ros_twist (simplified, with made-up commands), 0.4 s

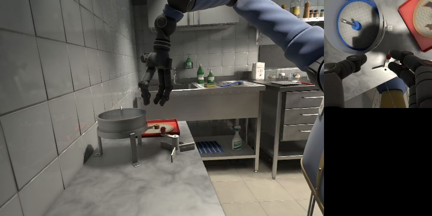R 657 -61 1019, 18 13 -97, -24 -95 -18, 48, tips 0 -36 176, 15 35 178, -15 34 178. Camera 345 583 1147, 39 -89 -22, -92 -39 -5

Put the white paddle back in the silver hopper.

twist: {linear: {x: -0.119, y: 0.014, z: -0.065}, angular: {x: -0.09, y: 0.29, z: -0.65}}
gripper: {position: 0.048}
thumb: {thumb_x: 0.000, thumb_y: 0.000, thumb_z: 0.000}
index: {index_x: 0.000, index_y: 0.000, index_z: 0.000}
middle: {middle_x: 0.000, middle_y: 0.000, middle_z: 0.000}
